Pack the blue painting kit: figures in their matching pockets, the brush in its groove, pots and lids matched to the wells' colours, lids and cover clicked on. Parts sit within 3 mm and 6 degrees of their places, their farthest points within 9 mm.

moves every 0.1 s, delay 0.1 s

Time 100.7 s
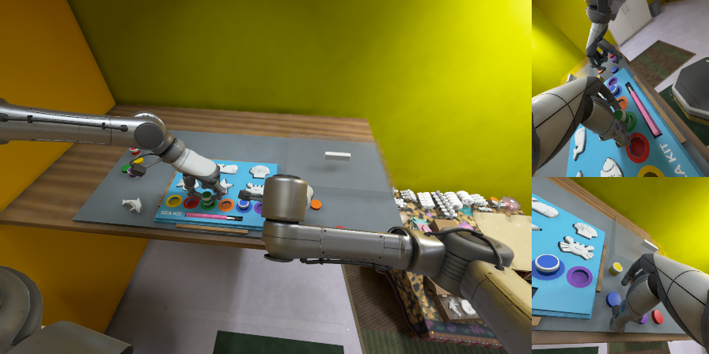C546 R518633344501600502543498590028t515520622i517581624m507547580r489544571e590604299 L461629355500600500400500510012t516469622i518430623m507452568r489454561e374543317 E515546

hold
R502508501t500503500i500496500 L500505501500499500500
R502515500t501505500i501495500 L500509501
R502517500i501495500 L501511501
R501515500t501504500i501495500 L501510501
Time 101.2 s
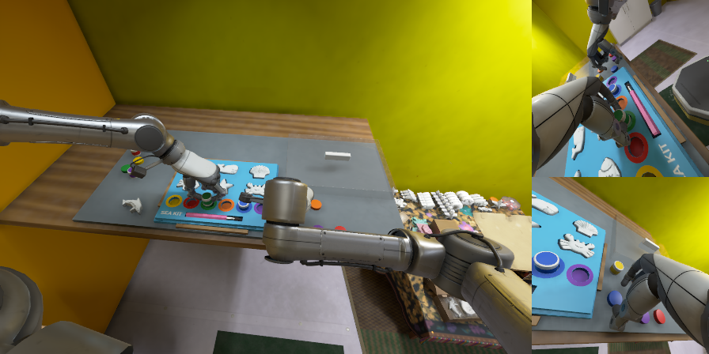C546 R518636344501600502543498590023t515523622i517577624m507547580r489544571e591606298 L461631355500600500400500509012t516469622i518430623m507452568r489454561e374545318 E515546

R501512501t501504500i500495500 L501508501
R501509501t501504500i500495500 L500506501
Rt500504500i500495500
Rt500500501i500499500
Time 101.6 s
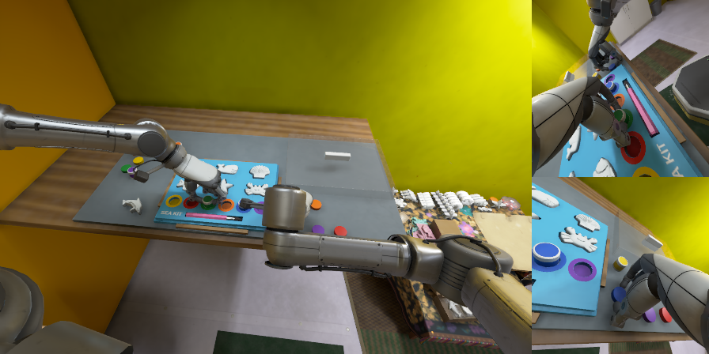C546 R518639344501600502543498590017t516526622i518573623m507547580r489544571e591607297 L461634355500600500400500509012t516469622i518430623m507452568r489454561e374546318 E515546

Rt500503500i501497499m500500499r500500499
Rt500505499i501495498m500500496r500500497 L501502502
Rt500505499
Rt500505500m500500497r500500497
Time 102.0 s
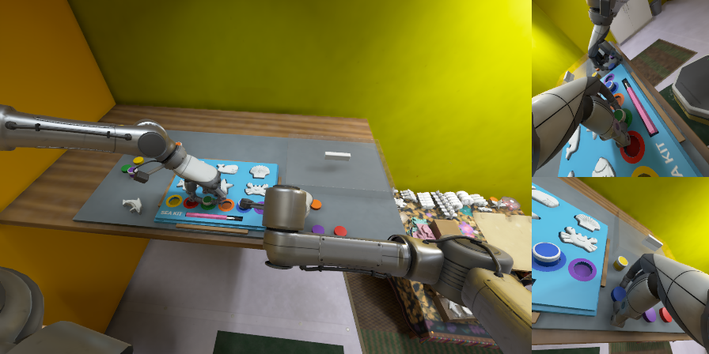C546 R518639344501600502543498590016t516527621i518572623m507547577r489544569e591607297 L461634355500600500400500509012t516469622i518430623m507452568r489454561e375546318 E515546

Rt500505500m500500497r500500497 Lt500496499i500504499r500499500
Lt500499500i500501500
R501504501t500505500m500500497r500501497 L501502502t500501500i500499500r500501500
R501496501t500505500m500500497r500501497 Lr500501500
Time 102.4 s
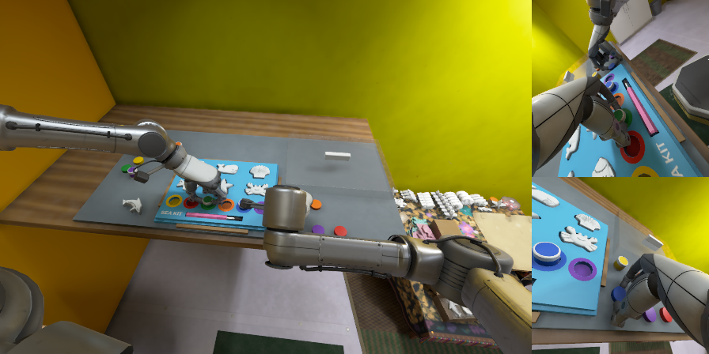C546 R518639344501600502543498590016t516527621i518572622m507547574r489544565e591607297 L461634356500600500400500509014t516470622i518429624m507452568r489454561e375546318 E515546

R498487502500498500500 L501501501t500501500i500499500
R486478505500491500500t500505499m500500497r500501497e493484513 L501499501t500501500i500499500
R473476508500482500500e489477519 L501495501t500503500i500497500
R461480512500474500500t500505499i500495499m500501497r500501498e486475521 L500486502t499506500i499493500m500501503r500501503
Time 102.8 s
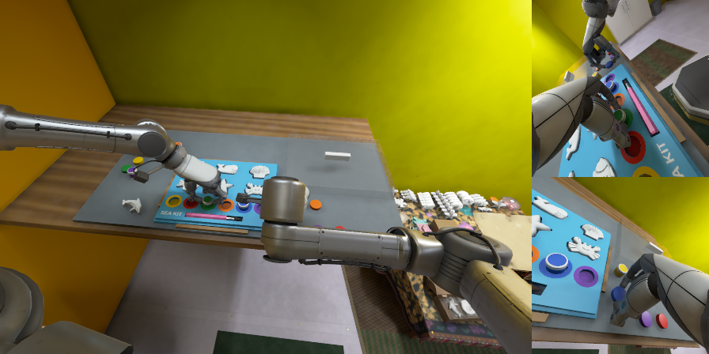C546 R512632345501600502531498595016t516528622i518572623m507547570r489545562e589601301 L461633355500600500400500509016t516472622i518428624m507452568r489455561e374545318 E515546

R454487514500470500500e484477519 L498479505500499500500t499507500i499492500m500501507r500501506
R453492515500470501500e483478517 L490480520500494500500m500502508r500502507
R457497513500472501500 L481487536500490500500m500500507r500501506
R466501511500477501500 L475494546499487500500m500500505r500501504
